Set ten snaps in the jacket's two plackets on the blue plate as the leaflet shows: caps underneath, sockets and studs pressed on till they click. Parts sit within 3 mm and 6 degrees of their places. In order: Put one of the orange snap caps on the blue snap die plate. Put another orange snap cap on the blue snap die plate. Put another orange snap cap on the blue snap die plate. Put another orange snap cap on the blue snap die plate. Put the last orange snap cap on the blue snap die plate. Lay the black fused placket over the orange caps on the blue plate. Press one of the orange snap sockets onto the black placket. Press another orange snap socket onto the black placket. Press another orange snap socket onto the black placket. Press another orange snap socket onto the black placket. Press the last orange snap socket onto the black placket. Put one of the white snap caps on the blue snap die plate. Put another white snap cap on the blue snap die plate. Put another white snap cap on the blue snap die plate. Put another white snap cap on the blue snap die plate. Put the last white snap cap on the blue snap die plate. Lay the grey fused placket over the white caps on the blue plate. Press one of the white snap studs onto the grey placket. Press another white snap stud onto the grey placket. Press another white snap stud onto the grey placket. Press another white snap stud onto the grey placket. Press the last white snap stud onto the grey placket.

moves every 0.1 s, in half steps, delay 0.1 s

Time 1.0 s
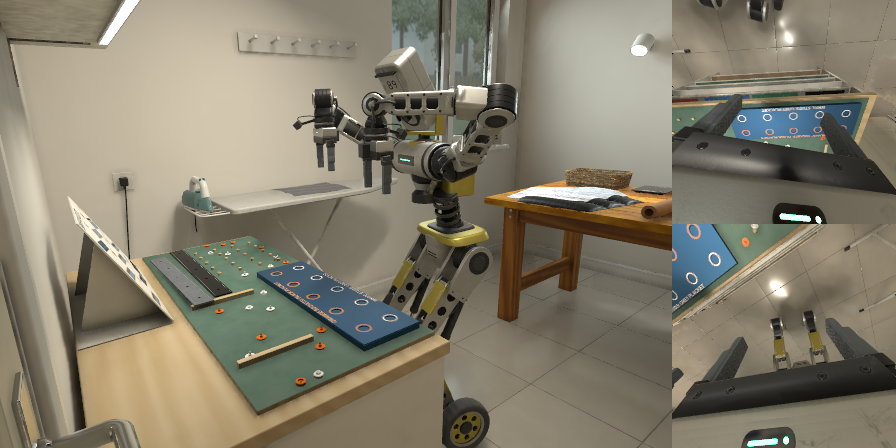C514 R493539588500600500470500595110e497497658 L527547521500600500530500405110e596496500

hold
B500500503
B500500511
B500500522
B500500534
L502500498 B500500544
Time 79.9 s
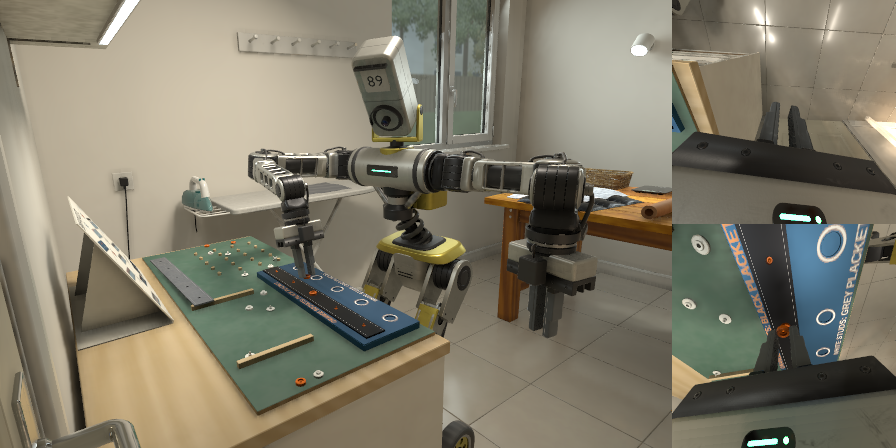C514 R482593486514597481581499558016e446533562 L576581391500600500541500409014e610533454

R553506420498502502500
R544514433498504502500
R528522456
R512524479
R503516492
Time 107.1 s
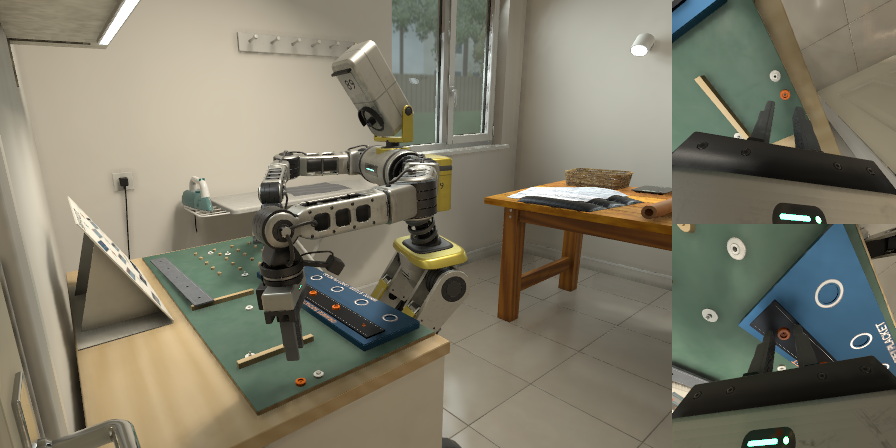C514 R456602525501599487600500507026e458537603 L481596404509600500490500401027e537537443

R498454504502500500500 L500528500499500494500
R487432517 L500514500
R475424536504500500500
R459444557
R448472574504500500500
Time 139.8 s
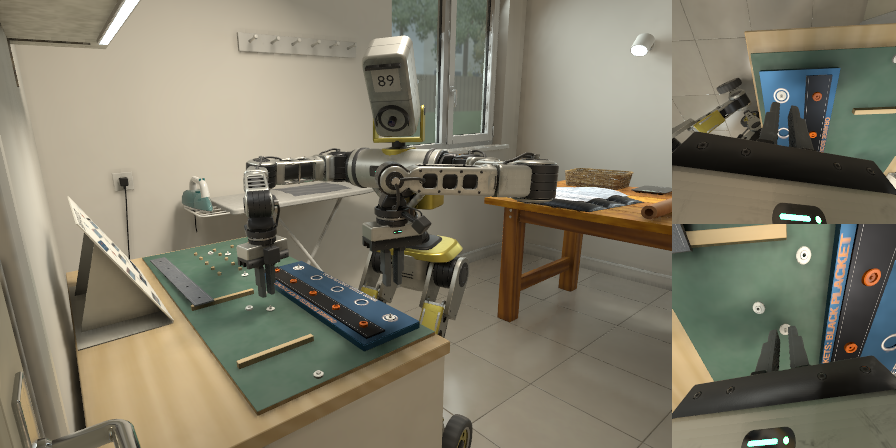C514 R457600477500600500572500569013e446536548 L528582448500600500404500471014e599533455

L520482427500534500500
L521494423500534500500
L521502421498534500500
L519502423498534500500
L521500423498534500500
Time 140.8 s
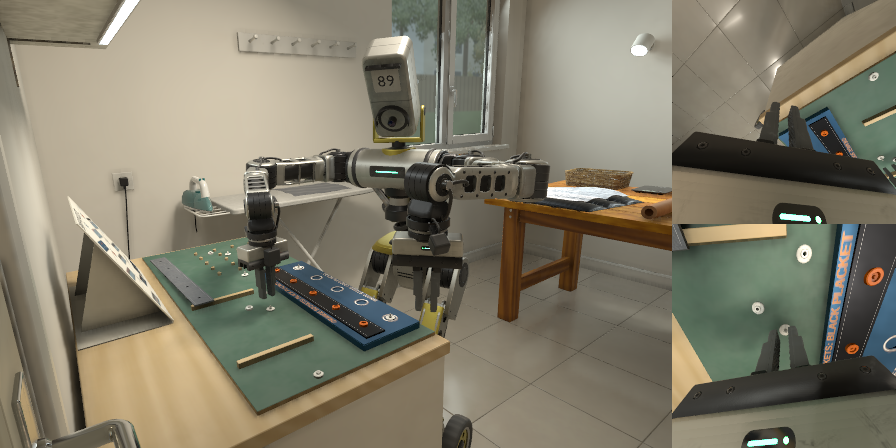C514 R457600477500600500572500569013e446537548 L537581412500600501403500526014e595533455

hold
hold
hold
hold
R504518496
R509534493500498500500
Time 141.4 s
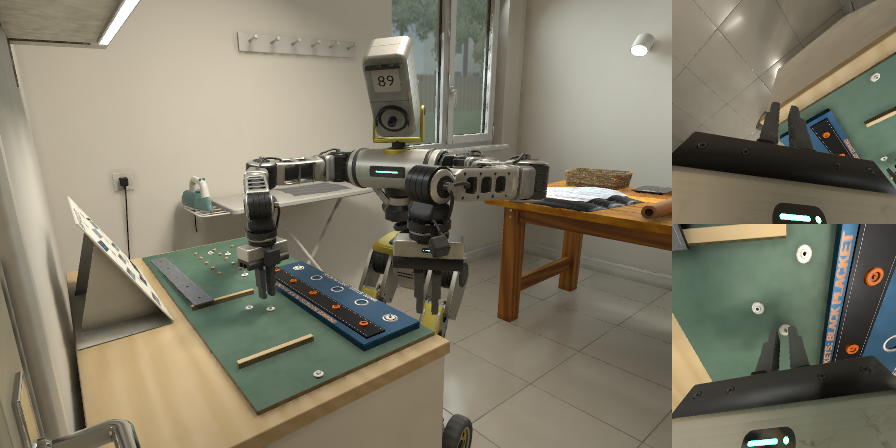C514 R457601477500600500572500569013e446537548 L537581412500600500404500527014e594533455

R506536495
R500524498
R500512500
R500504500
hold
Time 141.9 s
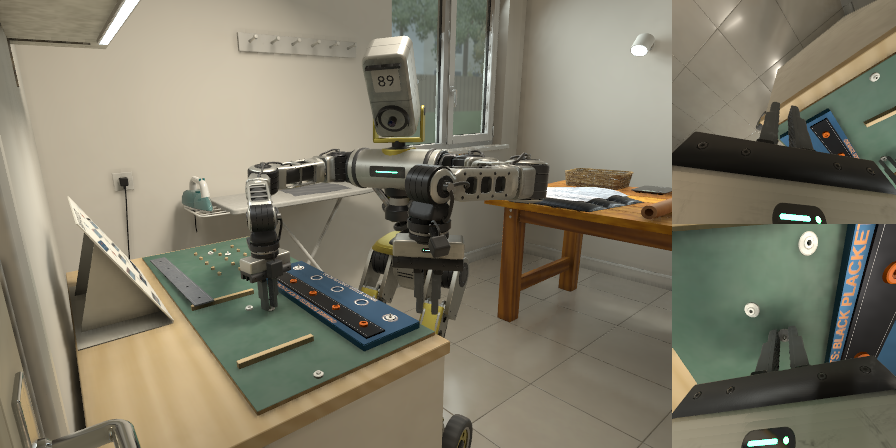C514 R458607476500600500572500570013e448541546 L537581412500600500404500527014e594533455

R500500500500500500486
hold
hold
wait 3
R500476500
R504452500
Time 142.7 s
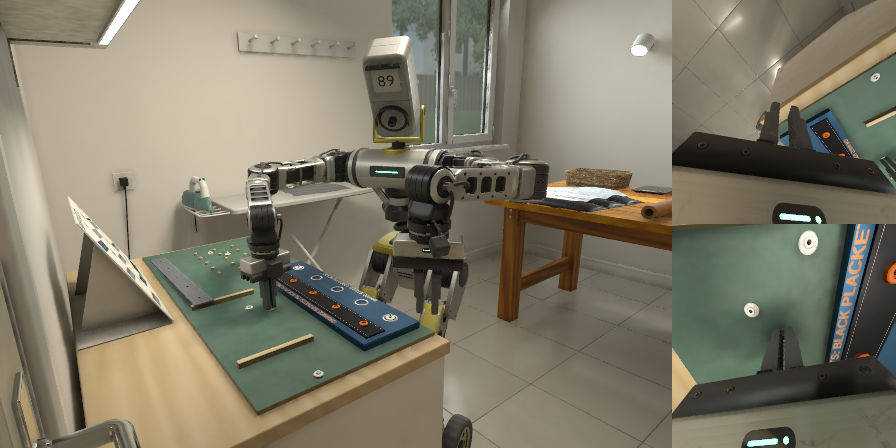C514 R458607476500600500572500570005e448541546 L537581412500600500404500527014e594533455

R530436499
R560438499
R589456498
R603482497e528480472
R609498497
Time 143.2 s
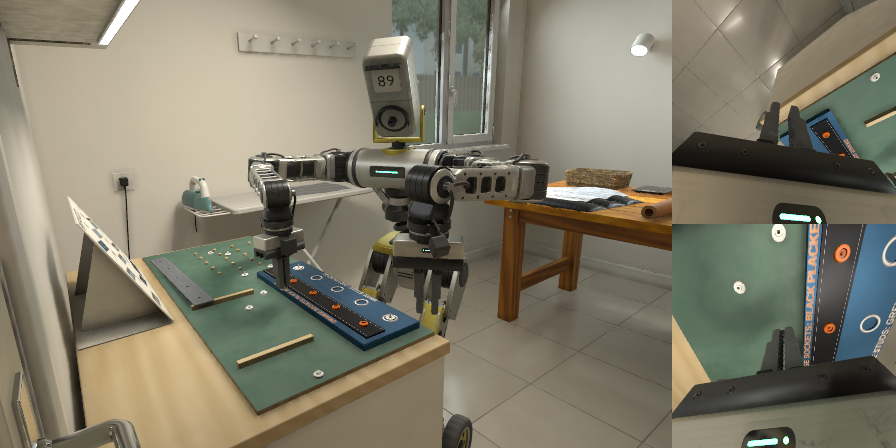C514 R470593476500600500572500570005e449533545 L537581412500600500404500527014e594533455

R611500497
R611500497
R609502497
R597514498
R576528499
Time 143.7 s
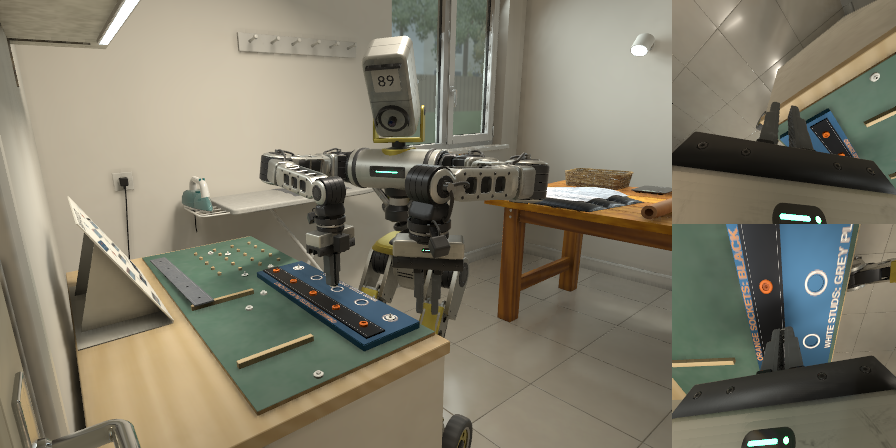C514 R499593475500600500572500570005e460531536 L537581412500600500404500527014e594533455

R546534498
R522530498
R508518499
hold
hold
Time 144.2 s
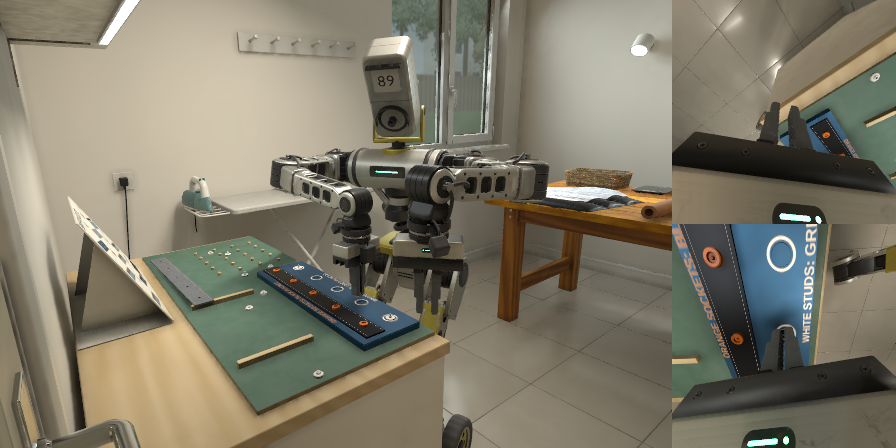C514 R511600475500600500572500570005e467535531 L537581412500600500404500527014e594533455

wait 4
R504508496
R509514491
R507514493
R502512498
R500510500
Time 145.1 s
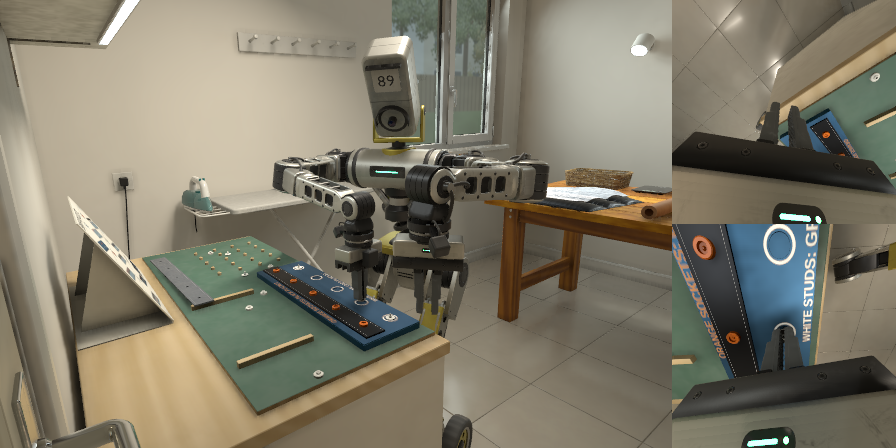C514 R512602474500600500572500570005e469536530 L537581412500600500404500527014e594533455

R500508500
hold
R500502500
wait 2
R500500500500500500510
R500500500500500500509
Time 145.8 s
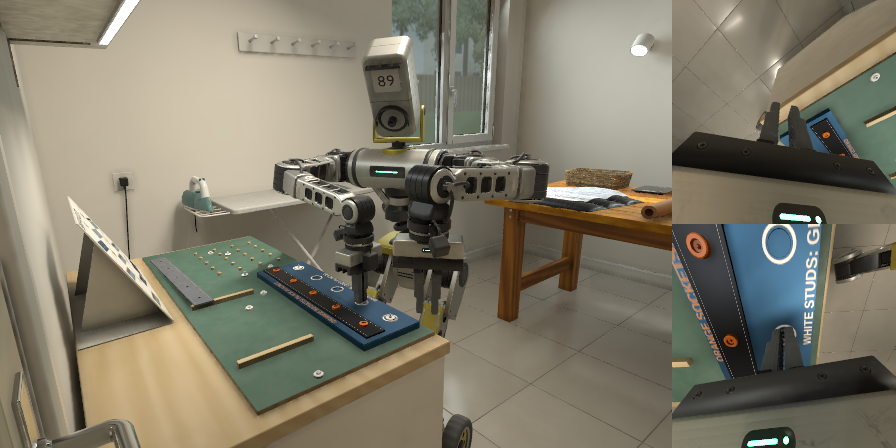C514 R512604474500600500572500570005e469537530 L537581412500600500404500527014e594533455

hold
hold
R500488500
R500466500
R483452513
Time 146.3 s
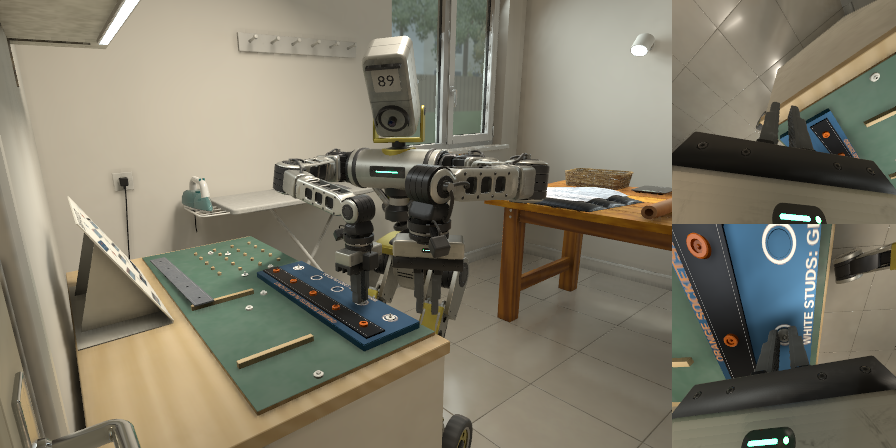C514 R512603474500600500572500570014e469537530 L537581412500600500404500527014e594533455

R455450534
R431462552
R418482563
R412498567
R410502569
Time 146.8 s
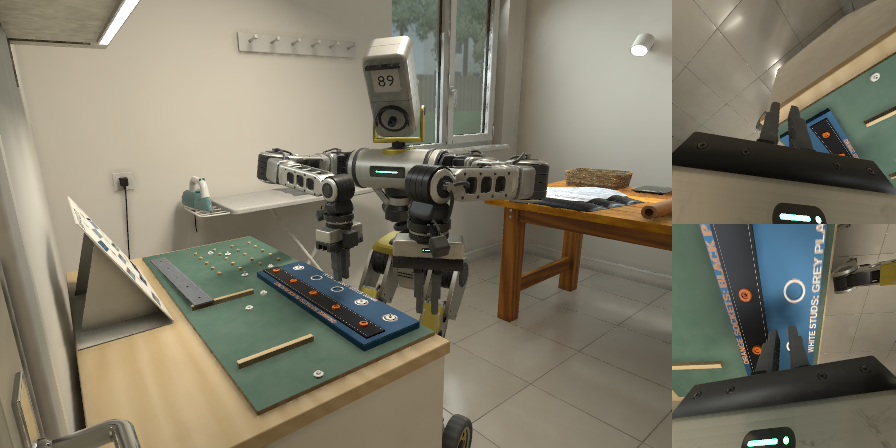C514 R499593483500600499572500570014e455531540 L537581412500600500404500527014e594533455

R410500569
R412500569
R412502569e448492590
R412502569e456496591
R412500569e464502589
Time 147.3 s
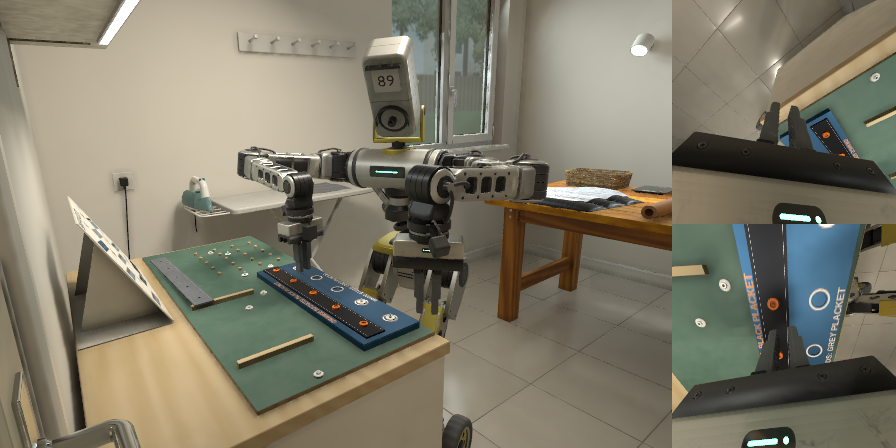C514 R475593502500600499572500570014e437530563 L537581412500600500404500527014e594533455

R412500567e470504594
R412500567
R412500569
R412500569
R412502567
